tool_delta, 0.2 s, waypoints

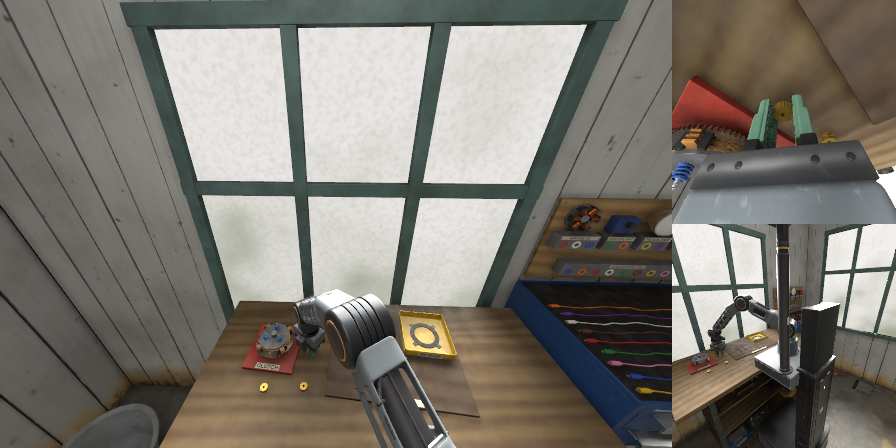R -88 739 494, 0 100 1, 77 0 -64, 22. Base. Camera 771, 0 46 89, 100 0 0

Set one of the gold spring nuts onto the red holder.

R493475462500500476478 B500500500
